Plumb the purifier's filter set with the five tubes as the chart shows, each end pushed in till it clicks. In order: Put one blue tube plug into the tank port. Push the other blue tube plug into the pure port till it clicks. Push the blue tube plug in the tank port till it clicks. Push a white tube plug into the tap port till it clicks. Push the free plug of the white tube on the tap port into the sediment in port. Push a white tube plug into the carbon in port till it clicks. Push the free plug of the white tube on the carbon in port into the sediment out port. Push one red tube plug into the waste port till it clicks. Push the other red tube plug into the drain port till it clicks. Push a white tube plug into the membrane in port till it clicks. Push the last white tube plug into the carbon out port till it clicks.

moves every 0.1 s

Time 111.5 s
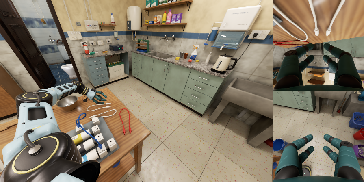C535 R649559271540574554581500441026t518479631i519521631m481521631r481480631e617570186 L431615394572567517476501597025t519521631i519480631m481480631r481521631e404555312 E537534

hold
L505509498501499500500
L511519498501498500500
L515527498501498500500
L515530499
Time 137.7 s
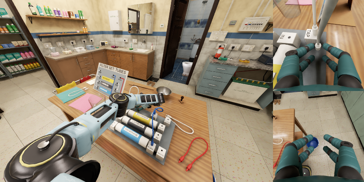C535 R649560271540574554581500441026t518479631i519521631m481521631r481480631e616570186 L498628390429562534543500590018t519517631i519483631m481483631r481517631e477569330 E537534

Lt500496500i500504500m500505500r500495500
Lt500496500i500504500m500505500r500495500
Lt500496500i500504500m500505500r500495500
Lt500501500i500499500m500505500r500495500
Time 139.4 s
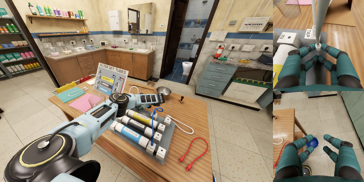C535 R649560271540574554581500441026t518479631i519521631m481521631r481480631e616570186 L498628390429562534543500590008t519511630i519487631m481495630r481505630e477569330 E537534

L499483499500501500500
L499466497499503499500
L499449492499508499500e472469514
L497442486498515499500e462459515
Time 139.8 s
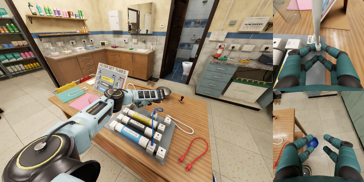C535 R649560271540574554581500441026t518479631i519521631m481521631r481480631e616570185 L499617389432563538548500588008t519511630i519487631m481495630r481505630e472564333 E537534

L495447478497524499500e452455513
L492457472496531499500
L489469469495535499500
L486478471494537499500
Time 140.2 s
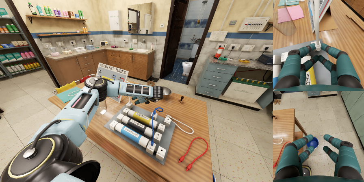C535 R649560271540574554581500441026t518479631i519521631m481521631r481480631e616570186 L497603381450565557576502565008t519511630i519487631m481495630r481505630e454551336 E537534

L483487475494538499500
L480494480494539498500
L476502484495539498500
L473508488495539498500
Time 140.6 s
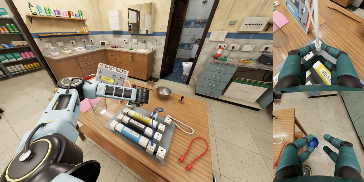C535 R649560271540574554581500441026t518479631i519521631m481521631r481480631e616570186 L492601375479570568596503526008t519511630i519487631m481495630r481505630e431549331 E537534

L469516492495539498500t499477487i500538472
L468521496495539498500
L470526499496534498500
L474526501497528498500
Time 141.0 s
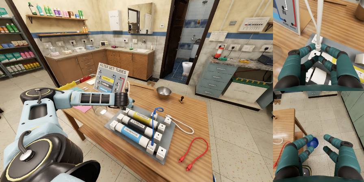C535 R649559271540574554581500441026t518479631i519521631m481521631r481480631e617570186 L483609374509574567599501485008t518511630i519487631m481495630r481505630e408553316 E537534

L483519501498519498500
hold
L496503500500504499500
hold
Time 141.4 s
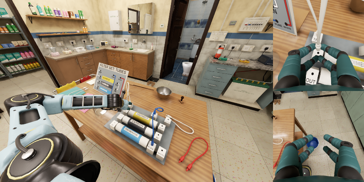C535 R649560271540574554581500441026t518479631i519521631m481521631r481480631e617570186 L480613374518575564596500473008t518511630i519487631m481495630r481505630e401555309 E537534

hold
hold
hold
Lt501478489m500524485r500476484
Lm500492500r500489494
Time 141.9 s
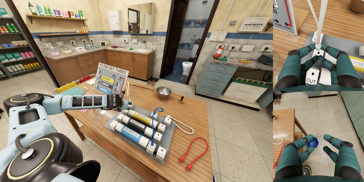C535 R649560271540574554581500441026t518479631i519521631m481521631r481480631e617570186 L480613374518575564596499473008t518511630i519487631m481495630r481505630e401555309 E537534

Lr500485492
Lm500491500
Lm500490501r500487492
Lm500490501r500490493
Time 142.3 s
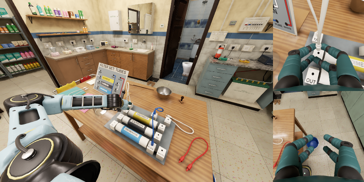C535 R649560271540574554581500441026t518479631i519521631m481521631r481480631e617570186 L480613374518575564596499473008t519512630i519488630m481480632r481491623e401555309 E537534

Li500537473m500489500r500493493
Lm500490499r500495494
Lm500490499r500496495
hold
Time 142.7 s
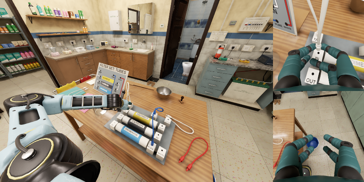C535 R649560271540574554581500441026t518479631i519521631m481521631r481480631e617570186 L480613374518575564596499473008t519512630i519488630m481468631r481485616e401555309 E537534

hold
hold
L500500499
L499502498501500500500
L499504497
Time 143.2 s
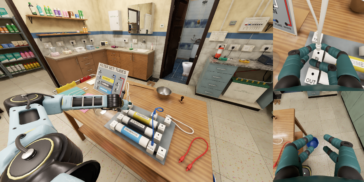C535 R649560271540574554581500441026t518479631i519521631m481521631r481480631e617570186 L480613374518574564596500473008t519512630i519488630m481465631r481484615e401555309 E537534

L499506497502500500500
L499506496
L499506496502500500500
L499506496502500500500
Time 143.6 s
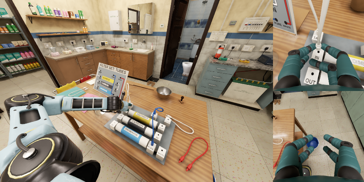C535 R649560271540574554581500441026t518479631i519521631m481521631r481480631e617570186 L480615373518573566596500473008t519512630i519488630m481465631r481484615e401555308 E537534

L499506497502500500500
L499507496502500500500
L499507496
L499507497
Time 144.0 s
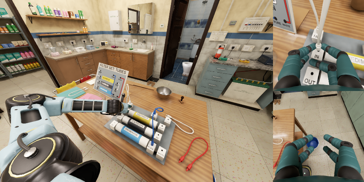C535 R649560271540574554581500441026t518479631i519521631m481521631r481480631e617570186 L479617372518572567596501473008t519512630i519488630m481465631r481484615e401555309 E537534

L499506498
L499507499
L499507499
L500507499
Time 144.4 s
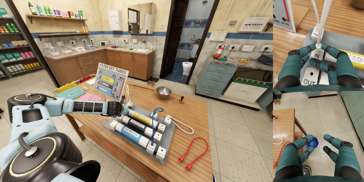C535 R649560271540574554581500441026t518479631i519521631m481521631r481480631e617570186 L479620372518572567596501473008t519512630i519488630m481465631r481484615e402555309 E537534

L500507499
L500507499
L499508499
L499508500
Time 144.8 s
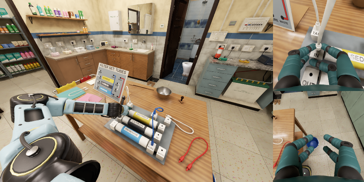C535 R649560271540574554581500441026t518479631i519521631m481521631r481480631e617570186 L479622372518571568596501473008t519512630i519488630m481465631r481484615e402555310 E537534

L499508500
L499509500
L499511500
L499512500
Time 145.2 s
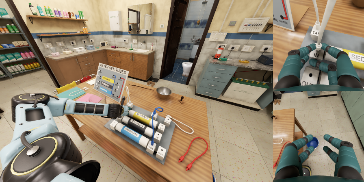C534 R649560272540574554581500441026t518479631i519521631m481521631r481480631e617570187 L479623373518571568596501473008t519512630i519488630m481465631r481484615e403556311 E537534

L499512500
L499511499
L499513499
L499500500499500500500
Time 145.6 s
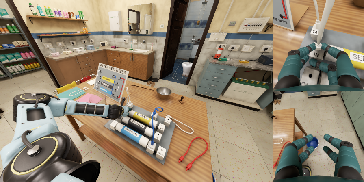C534 R649560272540574554581500441026t518479631i519521631m481521631r481480631e617570187 L479624373518570569596501473008t520512630i519488630m481465631r481484615e403556312 E537534

hold
hold
hold
hold
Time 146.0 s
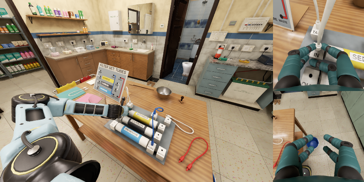C535 R649560272540574554581500441026t518479631i519521631m481521631r481480631e617570186 L479623372518571568596501473008t519512630i519488630m481465631r481484615e402556310 E537534

hold
L500504500499500500500
L500506500
hold
hold
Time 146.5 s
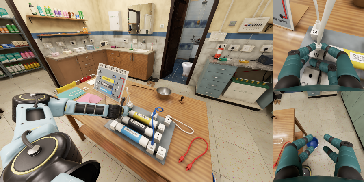C535 R649560272540574554581500441026t518479631i519521631m481521631r481480631e617570187 L479624373519570569596500473008t520512630i519488630m481465631r481484615e403556311 E537534

L499501500
L499497499
L500496500
hold
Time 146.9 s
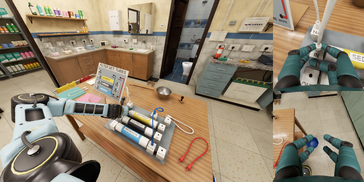C535 R649560271540574554581500441026t518479631i519521631m481521631r481480631e617570186 L479623372518571568596500473008t519512630i519488630m481465631r481484615e402555310 E537534

hold
hold
L500498499
hold
hold
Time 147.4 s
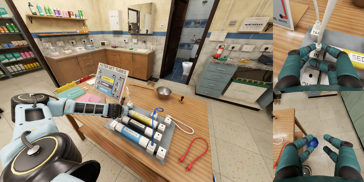C535 R649559271540574554581500441026t518479631i519521631m481521631r481480631e617570186 L479623372518571568596500473008t519512630i519488630m481465631r481484615e402555310 E537534

Lt500508499i500502497m500498500r500498495
Lt500514499i500494498
L500498499500501500500t500513498r500498495
Lt500511500i500493499r500498495
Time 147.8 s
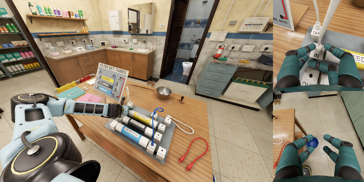C535 R649559271540574554581500441026t518479631i519521631m481521631r481480631e617570186 L479622372519571568596500473023t519524629i519485628m481464631r481482610e402555310 E537534

Lt500502501i500490501m500499500r500499495
Lt500498502i500493502r500499495
Li500496503r500499495
L499500499r500499495
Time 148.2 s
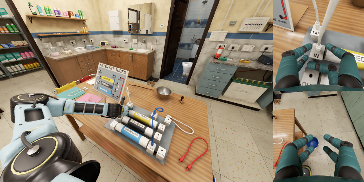C535 R649560271540574554581500441026t518479631i519521631m481521631r481480631e617570186 L479623372519571567596500473033t519525631i519476630m481463631r481480604e402555310 E537534

Lr500499494
Lr500499494
Lr500499494
Lr500499494
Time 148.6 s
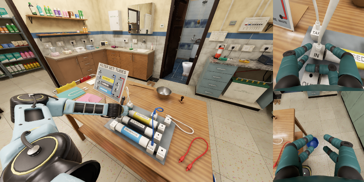C535 R649560271540574554581500441026t518479631i519521631m481521631r481480631e617570186 L479623372519571567596500473032t519524631i519476631m481463631r481479596e402555310 E537534

Lr500500494
Lr500500494
R500500500499497497500 L498495492r500500494
R502500500496491492500 L494486480r500500494
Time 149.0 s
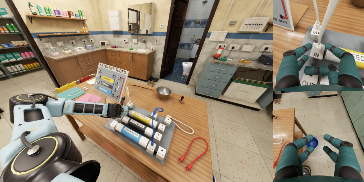C535 R649560272540574554582498442026t518479631i519521631m481521631r481480631e617570186 L479622371519571567596500473032t519524631i519476631m481463631r481478589e402555309 E537534

R504501501493485486500 L496474469r500500494
R506502502491480482500 L503464464
R508504503489477479500 L518458469500501501500
R510506504488475477500 L535458480
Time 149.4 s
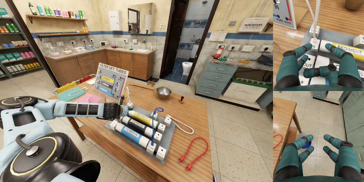C535 R652560273543571556590475463026t518479631i519521631m481521631r481480631e617569184 L482610361519571567596500472032t519524631i519476631m481463631r481478585e398555305 E537534

R510508505488474477500 L549459490500503501500
R510510506488474477500 L556460496500503500500
R509510505489475477500 L558460498500504500500
R508510503489475477500 L558459497499504500500e552484541
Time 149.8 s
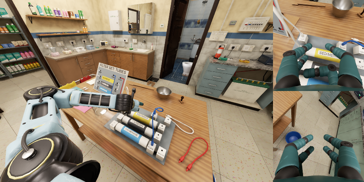C535 R655564275544567559585448495026t518479631i519521631m481521631r481480631e616568180 L500598359521572566595501469032t519524631i519476631m481463631r481478584e410553318 E537534

R507509502490477479500 L558459497500505500500e553481536
R505509502491481483500 L558459498500505500500e553476530
R504507501494486488500 L557459499500506500500e553477524
L557458501500506500500
